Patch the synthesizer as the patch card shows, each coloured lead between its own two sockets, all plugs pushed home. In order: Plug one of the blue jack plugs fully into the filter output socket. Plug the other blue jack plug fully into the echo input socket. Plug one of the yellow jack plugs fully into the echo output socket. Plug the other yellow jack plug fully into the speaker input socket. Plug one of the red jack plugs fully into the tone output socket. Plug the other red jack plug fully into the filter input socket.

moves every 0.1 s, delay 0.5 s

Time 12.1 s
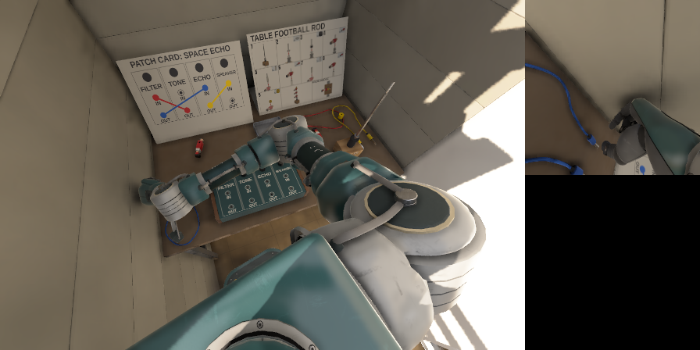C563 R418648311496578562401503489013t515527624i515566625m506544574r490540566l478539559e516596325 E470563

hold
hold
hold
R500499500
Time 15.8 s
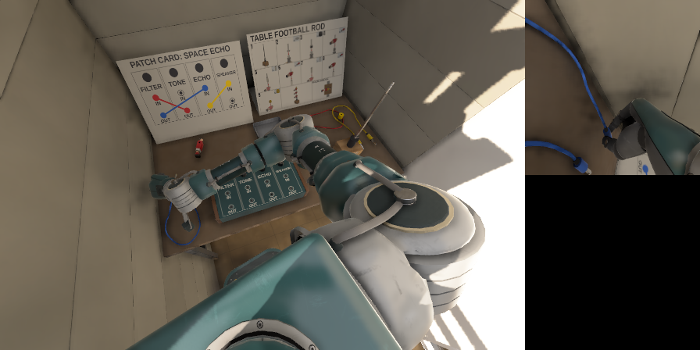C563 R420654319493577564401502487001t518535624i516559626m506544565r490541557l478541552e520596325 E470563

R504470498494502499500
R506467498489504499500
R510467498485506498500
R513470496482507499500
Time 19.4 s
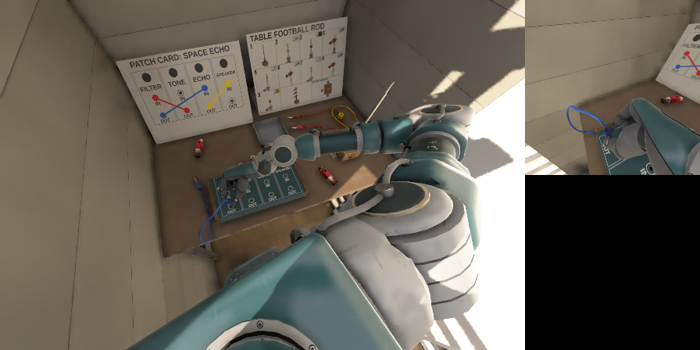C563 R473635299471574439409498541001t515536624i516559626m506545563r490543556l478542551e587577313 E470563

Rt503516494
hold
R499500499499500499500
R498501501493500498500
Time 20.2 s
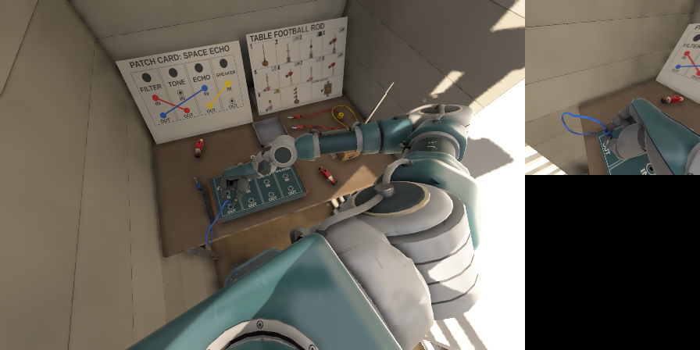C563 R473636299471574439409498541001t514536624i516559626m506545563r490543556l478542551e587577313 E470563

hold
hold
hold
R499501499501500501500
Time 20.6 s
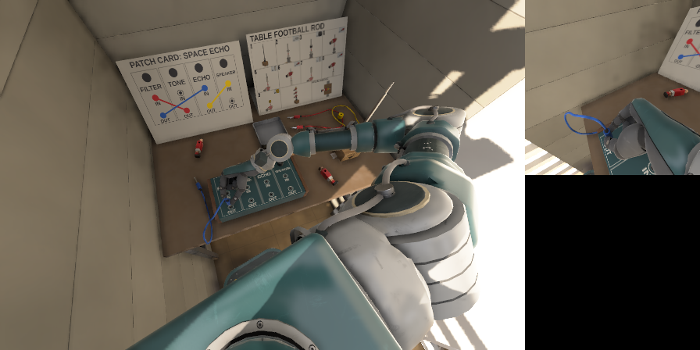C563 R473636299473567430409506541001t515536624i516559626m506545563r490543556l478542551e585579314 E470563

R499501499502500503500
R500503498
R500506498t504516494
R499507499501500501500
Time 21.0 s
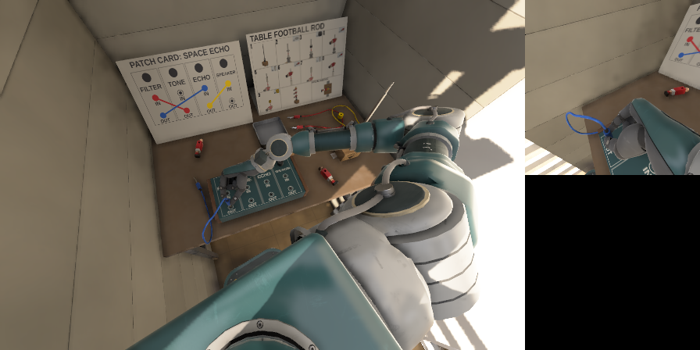C563 R473636299473566430409506541001t515536624i516559626m506545563r490543556l478542551e585579314 E470563

R499506499
R500503499
hold
hold
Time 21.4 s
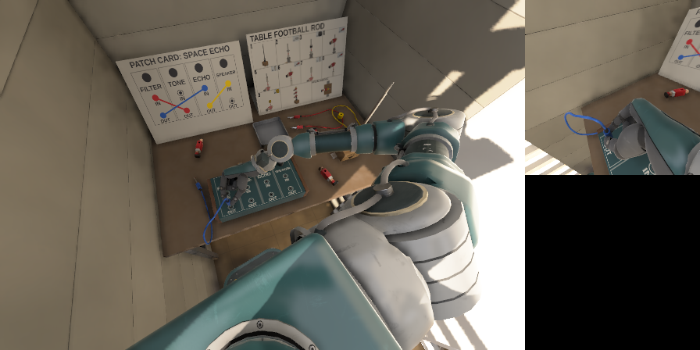C563 R473637299471566431409503541001t515536624i516559626m506545563r490543556l478542551e586579314 E470563

hold
R499503498
R499506498
R499508499
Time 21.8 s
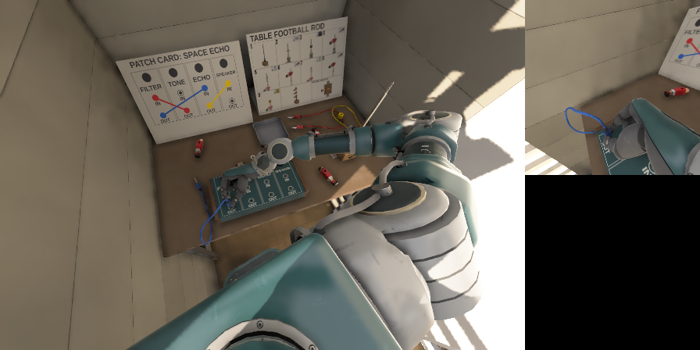C563 R473639299471567431409502541001t516536624i516559626m506545563r490543556l478542551e585581313 E470563

R500508499
R500509499t502518494i503483494
R500510498t500521492i503480492
Rt500524490i504476490
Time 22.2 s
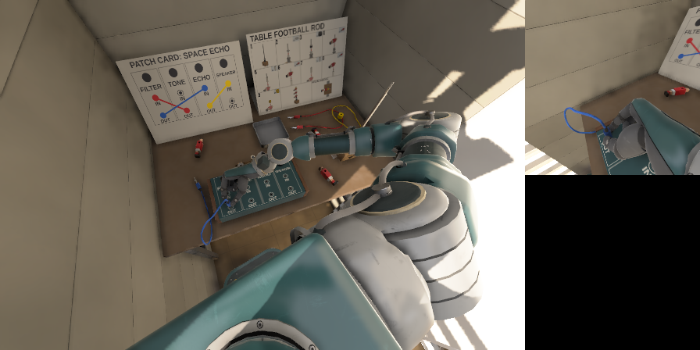C563 R473640299471567431409502541001t516536624i516559626m506545563r490543556l478542551e585581313 E470563

Rt500527488i505474488
Rt501530486i506471486
R499504497500500499500t501533484i506469484
hold
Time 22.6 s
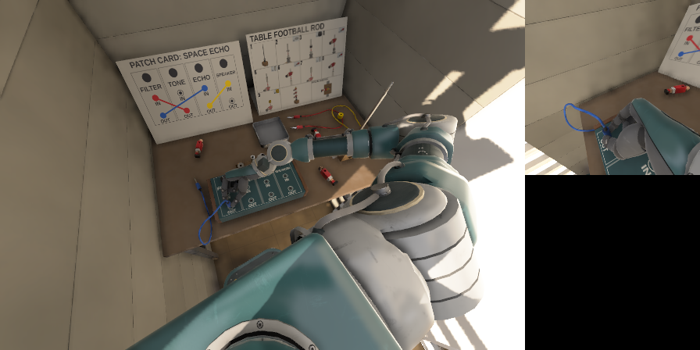C563 R473643300471567431409502541001t518536624i516559626m506545563r490543556l478542551e584583313 E470563

hold
R499501498t500518494i502484494
R499499498t499500500i499500500
Rt500499500i500501500
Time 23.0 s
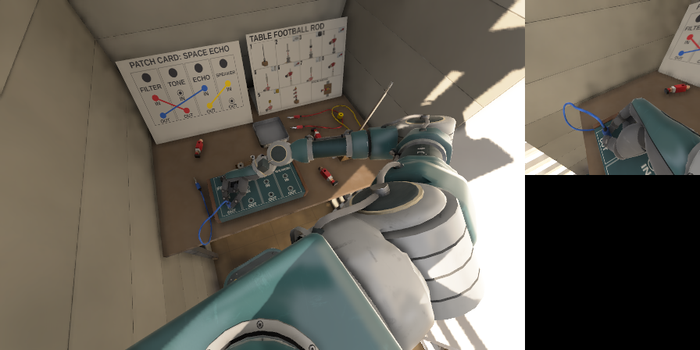C563 R472643300471566431409502541000t518536624i516557625m506545563r490543556l478542551e584583313 E470563

R499498498t500499500i500502500
R500490497501500501500t500499499
R501483496501500502500t501499500i500502500
R500485497501500502500t499497500i499504500m500498503r500500503l501498502
Ri499504500m500498505r500499504l500499503
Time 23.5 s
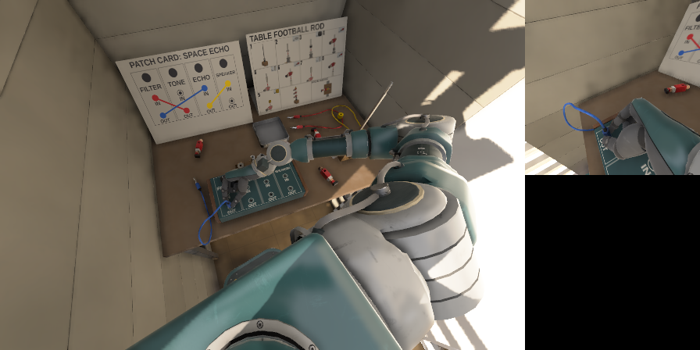C563 R472643300471566431409502541002t518535625i516558626m506545563r490543556l478542551e584583313 E470563

Rt498498500m500499508r500498507l500498506
Rt498504500i500496500m500500509r500498508l501499507
R500500498t499506500i501494500l501499505
Rt499506500i501493500
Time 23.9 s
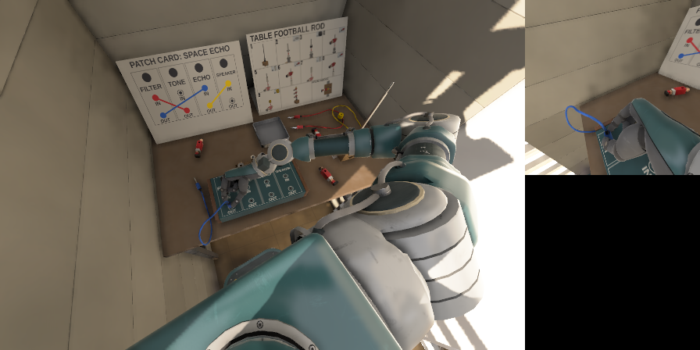C563 R473639299470567432409501541005t518533624i516560626m506545563r490543556l478542551e586581313 E470563

Rt500506500i501494500
Rt500505500i501494500
Rt500505500i500498500
Rt500506497i501492497m500500499r500500499l500500499
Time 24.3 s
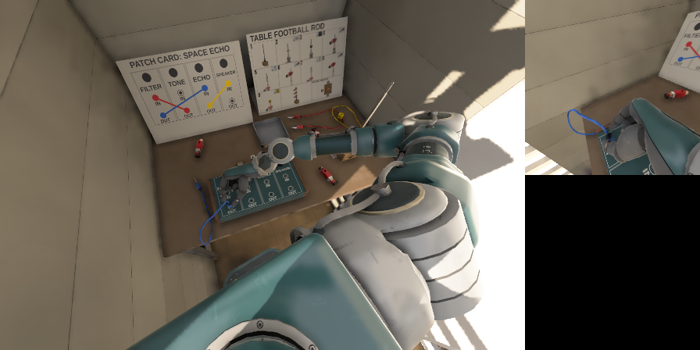C563 R473638299470567432409500541007t516531625i515564626m506543571r490540564l478539557e586581313 E470563

Rt501512495i502486494m500500497r500500497l500500498
Rt501517494i503482494l501500497
Rt501512497i502488497m500500497r500500497
Rm500500497r500500497l501501497
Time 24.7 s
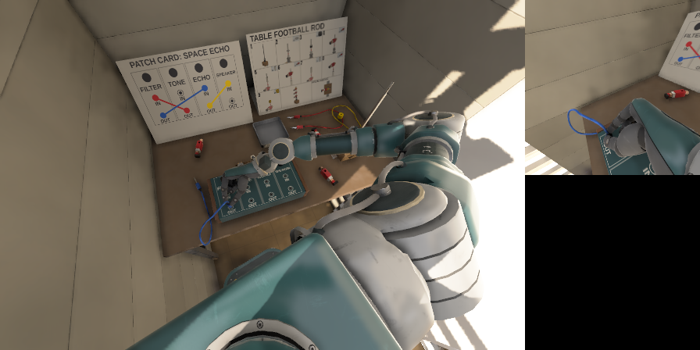C563 R473638299470567432409500541000t515537625i516557626m506543575r490540566l479539560e586581313 E470563

Rt501513496i502486495m500500497
Rt501516495i503483494m500500497r500500497l500500498
Rt501518494i503481493m500500497r500500497l500500498
R499501498t502521492i504478491m500500497l500500498
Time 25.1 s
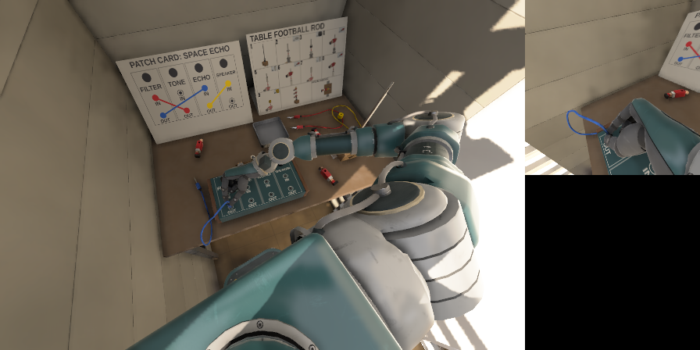C563 R473638299470567432409500541000t515539624i516555626m506543572r490540564l479539558e586581312 E470563

R499505498t502523491i504476490m500500497r499501497l500501498
R499510498m500500497l500501498
R500514498m500501498
R500517497r500501499l500501499
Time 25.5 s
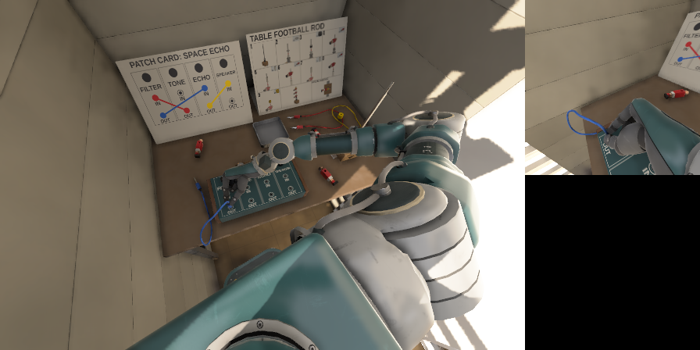C563 R473638299470567432409500541000t515539625i516555626m506543568r491540561l479540555e586580312 E470563

R500520496
R499519495t499519493i503482493r500502499
R500514495t498514495i502488495m500500501r500501500l500500501
Rt497512496i501491497m500500502r500500502l500499502
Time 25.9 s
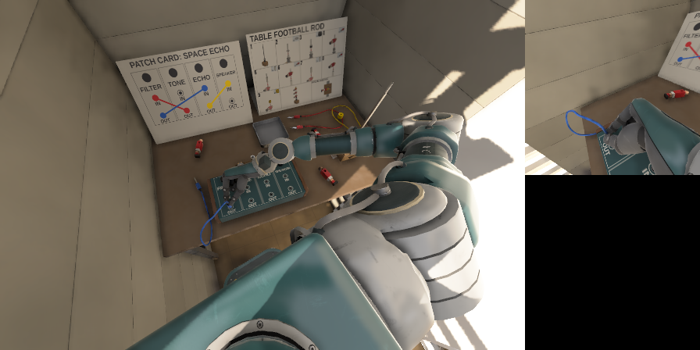C563 R472639300469566432409499541000t517539625i517554626m506543565r490541557l479541552e586581313 E470563

Rm500500504r500499503l501499503
hold
Rm500500503r500500503l501499502
R501510495t497511497i501494498r500500502
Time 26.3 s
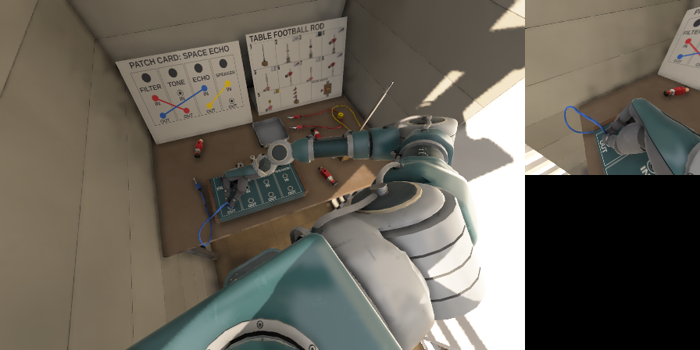C563 R472642300469566432409499541000t519538626i516552626m506544563r490542556l478542551e584583312 E470563

R500503497t496503498i500503500m500499503r500499503l500499502
R499500498t496493499i499512500m500499505r500498503l500499504
R499500498t496490499i498515500m500500505r500498503
Rt497490499i498516498r500500502l500500502
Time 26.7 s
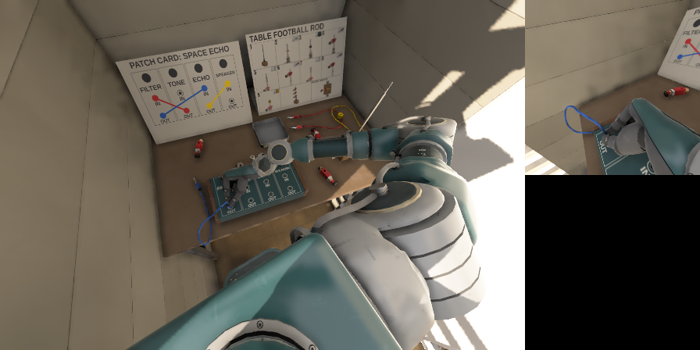C563 R472642301469566432409499541000t519537626i517551626m506544567r490541559l479541554e584584312 E470563

R499499499i499508499r500500502l500500501
R500495501t500498500i500502500
R502489504r500500501
R503483507t500501500e505487503
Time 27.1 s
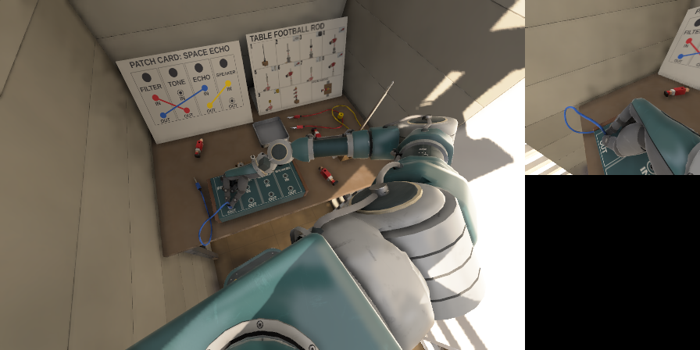C563 R472641300470566432409500541000t518535625i517554626m506543571r490540563l479539557e585583312 E470563

R503479509
R501479509504499498500
R498480507509497496500
R493484506513495495500
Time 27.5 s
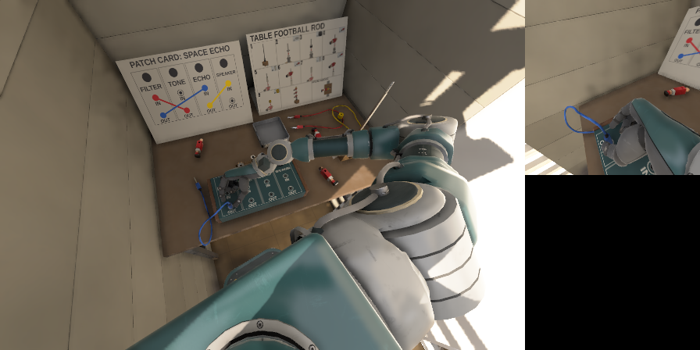C563 R472641300470567432409500541015t515526624i515568625m507544574r490540565l478539559e585583312 E470563

R488489505516495494500
R484494503517495493500
R482496502518495494500
R482499502518494494500
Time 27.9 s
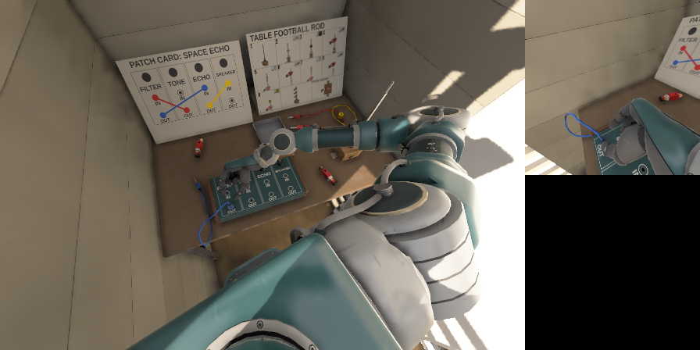C563 R474634304470568433408500540014t515526624i515567625m507544574r490540566l478539559e587577314 E470563

R482501502518494495500
R482502503518494495500
R483502502518495495500
R483502502518495495500
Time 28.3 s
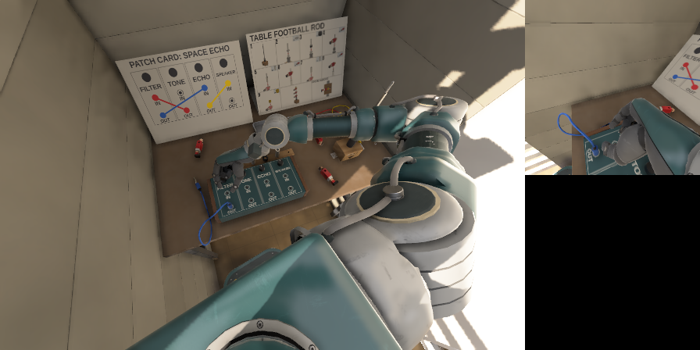C563 R470629307481582447406500534014t515526624i515567625m507544574r490540566l478539559e582575318 E470563

R483503502519494496500
R484504502519494497500
R484504501518495497500
R484505501518495497500
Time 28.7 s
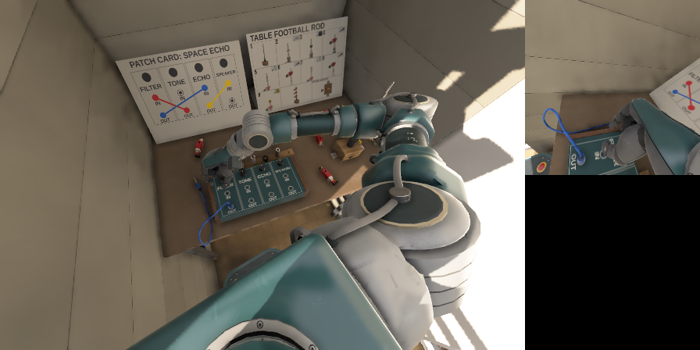C563 R463630310492594467403500526014t515526624i515567625m507544574r490540566l478539559e573579324 E470563

R484506502519494497500
R485507502519494497500
R485508502518495498500e478506502
R486509501518495499500
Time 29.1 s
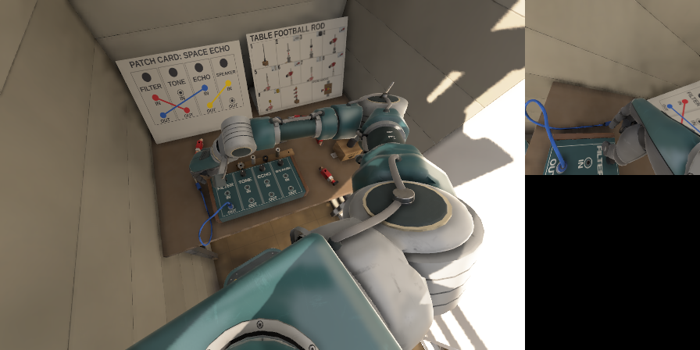C563 R457632312499600492402501518014t515526624i515567625m507544574r490540566l478539559e562582327 E470563

R486509501519494499500
R487510501519494499500
R487511501519495499500
R489513501518495500500
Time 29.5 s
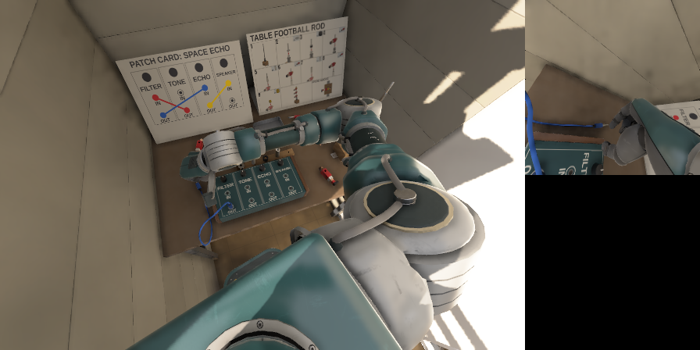C563 R451634314503598517401502510014t515526624i515567625m507544574r490540566l478539559e552586329 E470563

R489514501518495500500
R491515501518495500500
R493515500517495501500
R494516500513496501500
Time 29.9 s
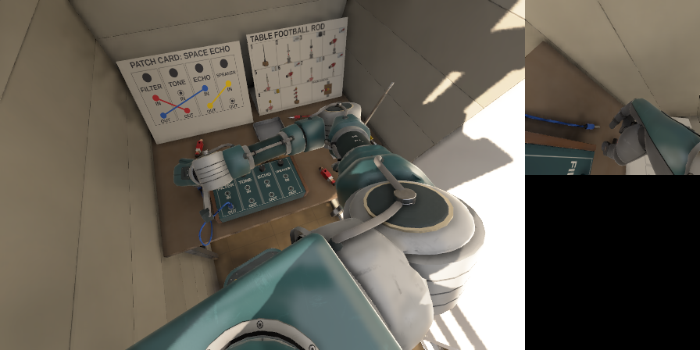C563 R446638316503591542400502503014t515526624i515567625m507544574r490540566l478539559e544590329 E470563

R496517501508498500500e496506497
R497514501503499500500
hold
hold
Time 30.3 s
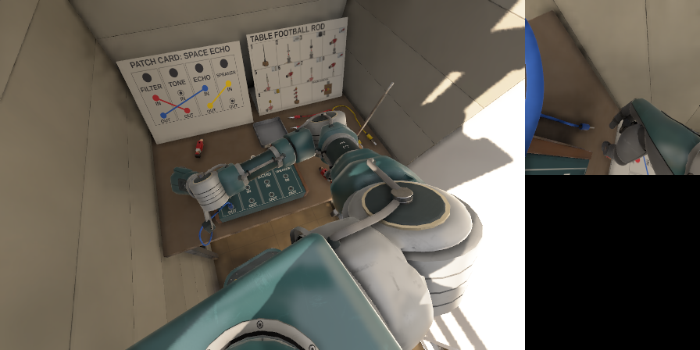C563 R441643318500577564400503496014t515526624i515567625m507544574r490540566l478539559e538596327 E470563

R500500499
hold
hold
Re507512491
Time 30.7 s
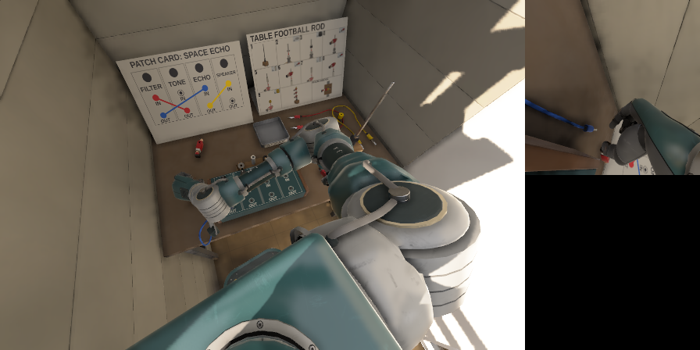C563 R440649319497568573400503493014t515526624i515567625m507544574r490540566l478539559e536598325 E470563

Re514523481
Re516529474
R500499499501500500500e514528472
Re512527470
Re511526468
